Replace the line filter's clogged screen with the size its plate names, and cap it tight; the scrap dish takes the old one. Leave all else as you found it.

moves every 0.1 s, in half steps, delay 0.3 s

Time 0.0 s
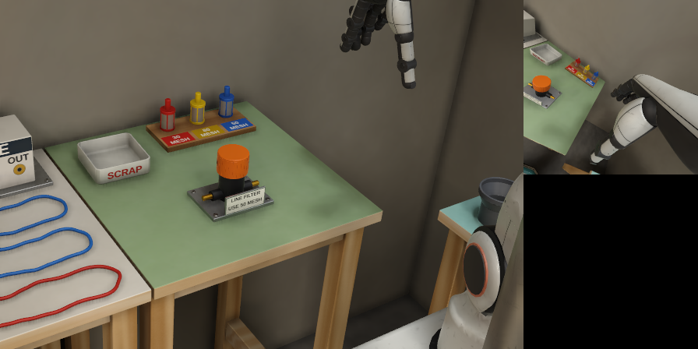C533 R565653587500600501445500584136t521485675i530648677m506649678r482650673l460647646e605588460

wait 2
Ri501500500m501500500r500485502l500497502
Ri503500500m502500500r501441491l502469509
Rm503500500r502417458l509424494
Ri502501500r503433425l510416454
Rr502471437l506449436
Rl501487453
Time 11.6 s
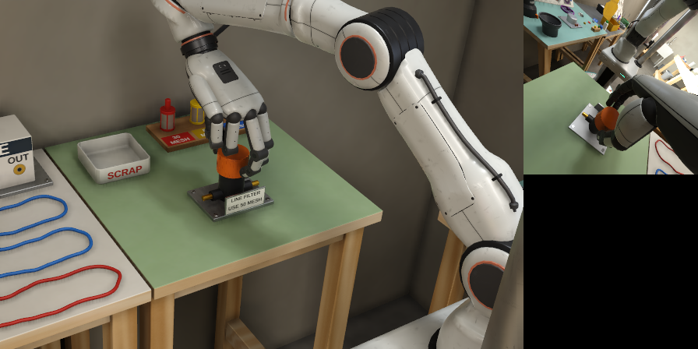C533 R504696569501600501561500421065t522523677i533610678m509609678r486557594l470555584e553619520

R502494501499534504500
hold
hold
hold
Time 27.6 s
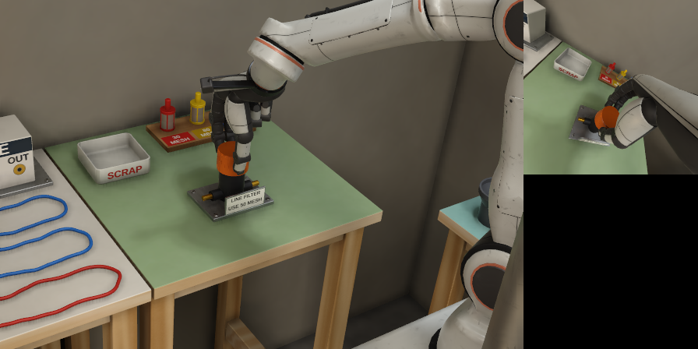C533 R503695569501600500461500592048t522531676i534600678m508600678r486561580l469559572e593588481

hold
hold
R504502498498504499500t501535490i498483496m500483494
R504500498498506499500t500516497i499492499m500492498
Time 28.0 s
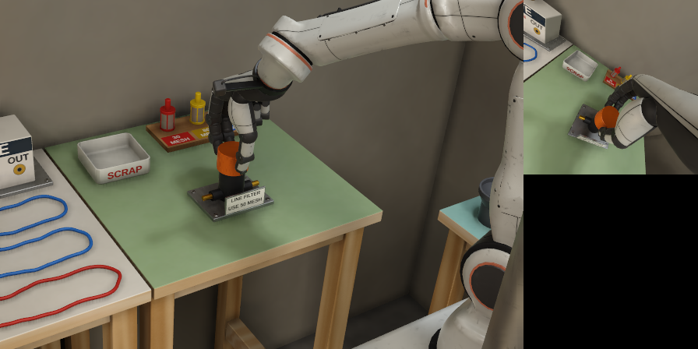C533 R504695569500600501454500589048t522531676i534600678m509600678r486561580l469559572e594588480

R504500498499510502500t501500500i500501500m499500500
R506500499499514502500t501499500m500501500
R506500499498526499500t500499500i500501500m500501500
R504500498498544499500t500498500i500501500m500501500
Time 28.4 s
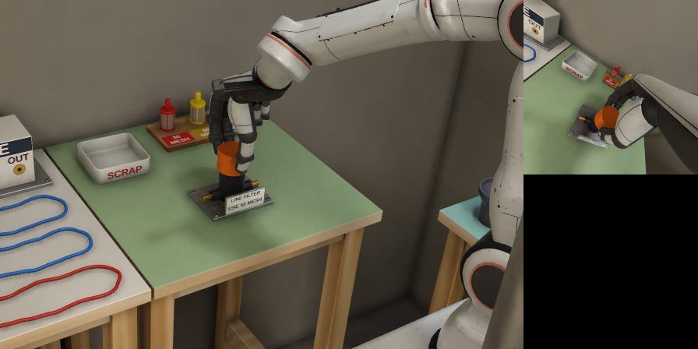C533 R503695569500600500456500590048t521531676i534600678m509601678r486561580l469559572e594588480

R501500498501566498500t500496500i500503500m500503500
R500498500501586498500t500493500i499508500m500508500r500497504l501498505
R500498500501596498500t499495500i499508500m500506500r500498504l500498505
R500500500499598497500t499498500i500504500r500497509l501498508
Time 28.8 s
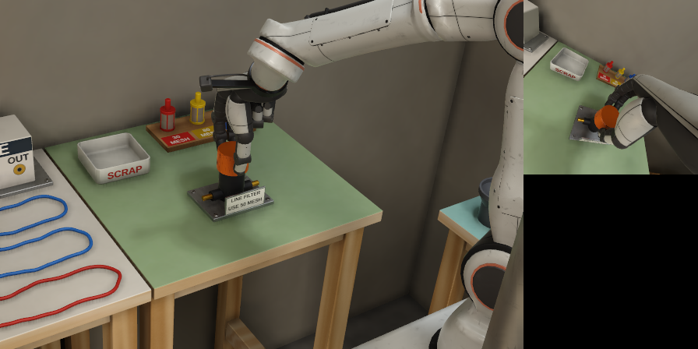C533 R504695569500600499475500597053t522529677i534603678m509603678r486561580l469559572e592588481

R500500500499600497500i500499500r500499506
R500500500498602496500l500500504
R501502498498602496500i500499500r500500503l500500502
R500502500498604496500r500500503l500500503
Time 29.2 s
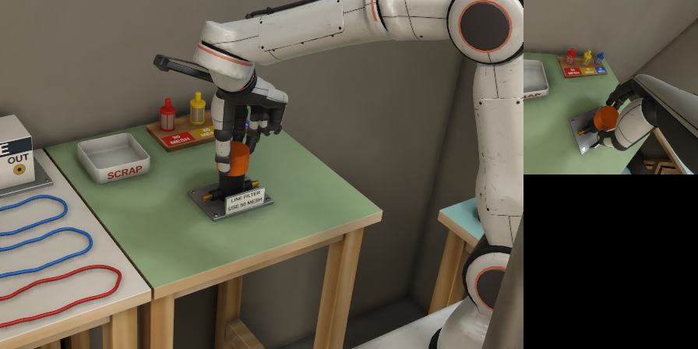C533 R504695569499600500543500590066t521523677i534611678m508610678r486558585l469557578e578592488

R500502500498606499500r500500503l501500502
R502502501497606501500r500500502l501500502
R503502499497608501500r500499502l501499501
R503500499497608501500
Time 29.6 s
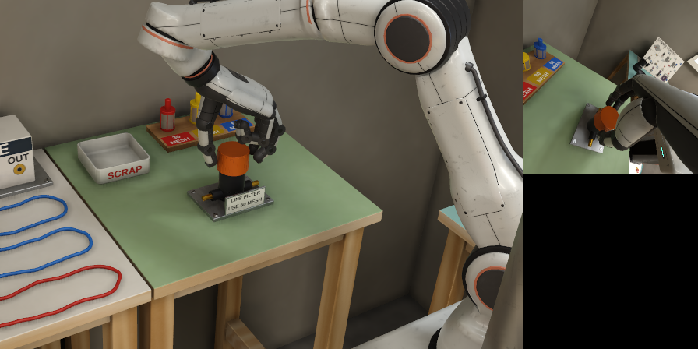C533 R504694569500600501594500533065t521523677i534609678m508610678r486558591l469556583e559603500

R503500499497606501500
R502500501499594502500
R502498501498586503500
R503498499498580503500
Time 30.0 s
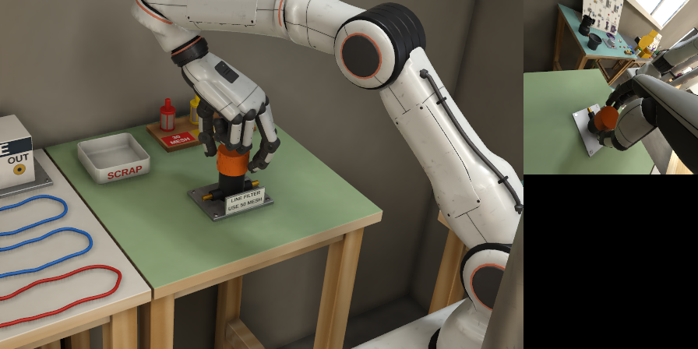C533 R504695569501600501589500454065t521523677i534609678m508610678r486557594l470555585e551616514

R504498501498576503500
R503498499499574504500
R502496501499554504500
R502494501499524504500
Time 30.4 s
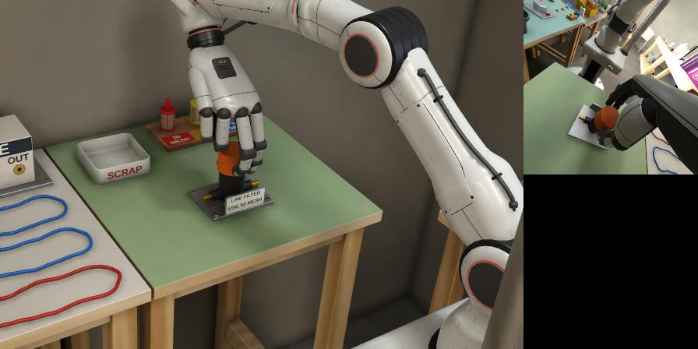C533 R504695569502600501541500409065t521523677i534609678m508610678r486557594l470555585e555619522

hold
hold
R503498499501496503500t500501500i500499500m500499500
R503498499502494501500t500505500i500495500m500495500
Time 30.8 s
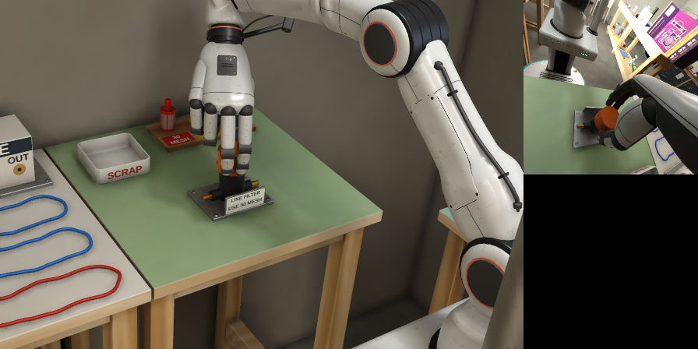C533 R504695569501600500504500400065t521523677i534609678m508610678r486557594l470555585e561616523

R503498499500494500500
R501500498500494500500t500505500i500495500m500495500
R501500498500494500500t500504500i500495500m501495500
R503498499500494500500t500504500i500495500m501495500
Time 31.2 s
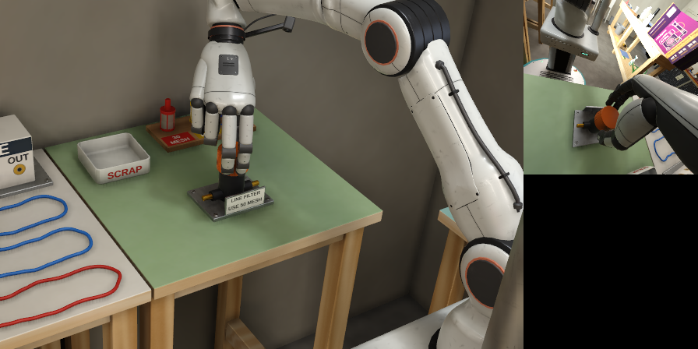C533 R504695569500600500506500400062t521524677i534608678m508608678r486557594l470555585e562615523

R503498499500494500500t500499500i500495500m500495500
R503498499500492500500t500507499i499496499m500497499r500500499
R503498499500480500500t501522496i499490498m499491497r500501496l500501497
R502498501500464500500t503536490i498484496m499485494r500500496l501500496
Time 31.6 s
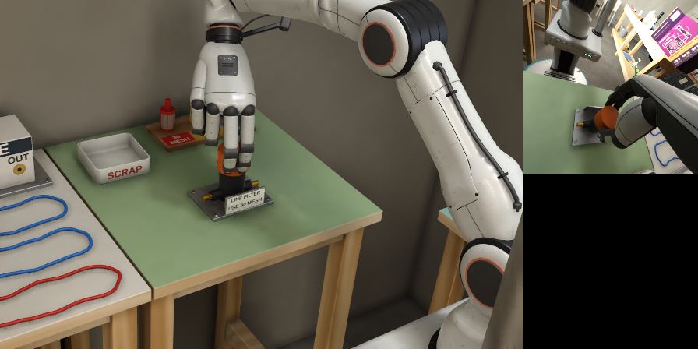C533 R504695569500600500511500401052t522529677i534602678m509602678r486557594l470555585e561616523

R503498499500444500500t503538489i498482496m499483494r500500496l501501496
R503498499500428500500t503539489i498479495m500480494r500500496l501501496
R502498497501422498500m500481493r500500496
R502500497501408498500r500501496l500501497
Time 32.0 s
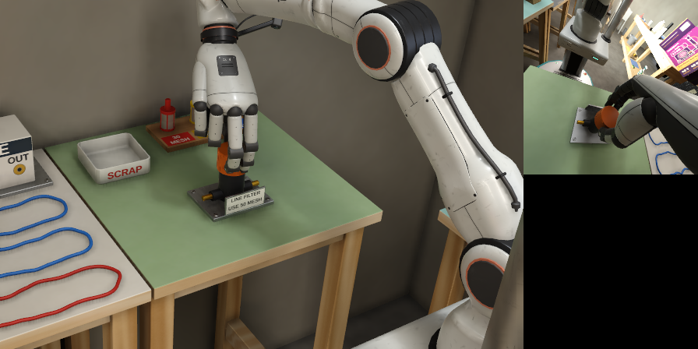C533 R504695569500600500526500403048t522531676i534601678m508601678r486557591l470556582e558618523

R503500499501396498500i497480495r500501496l500501497
R503500499501392498500
R504500498501394498500t502539488r499501496l500501497
R504500498501392498500
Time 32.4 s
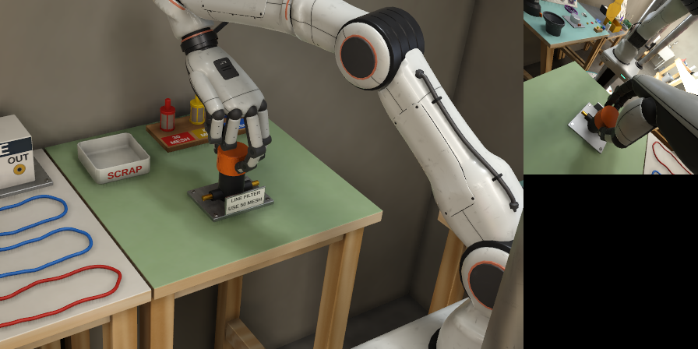C533 R504695569499600500576501435047t522531677i534600678m508600678r486557586l470557578e552619518

R504500498500390500500
R504500498502394501500m500482494r500502498l500501498
R504500498502396501500
R504502498502400501500
